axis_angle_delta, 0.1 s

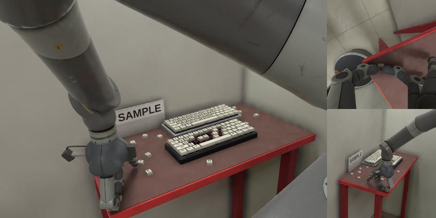R 531 131 9, 4 -4 -100, 77 -64 6, 9, tips 0 -19 158, 30 121 160, 0 14 160, -30 121 160. Camera 44 319 443, 75 -55 -38, -61 -79 -8

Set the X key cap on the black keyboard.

position: 0.0 0.0 0.0; gripper: 0.0; thumb: 0.0 0.2 -0.1; index: 0.0 -0.7 0.5; middle: 0.0 -0.3 -0.1; ring: 0.0 -0.7 0.5
